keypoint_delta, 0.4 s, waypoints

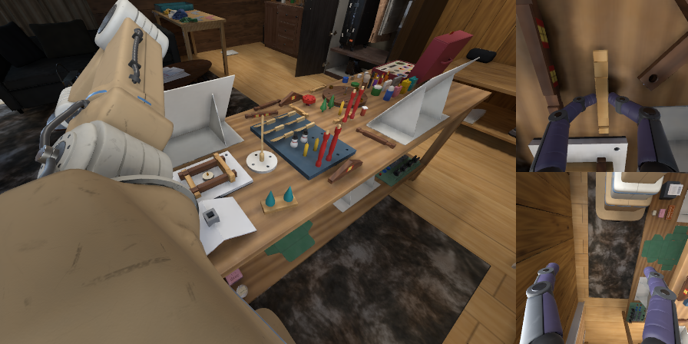R 383 232 -33, 0 100 0, -57 0 82, 126, tips 0 -74 146, 0 74 147. L -386 519 409, 0 100 0, -56 0 83, 13, tips 0 16 145, 0 -14 145. Base. Head 55 45. Camera 537, 0 71 70, 100 0 0

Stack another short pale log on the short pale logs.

R500500500500500500500500500 L506482501507501491491501510t500477489i500533481 B500500500
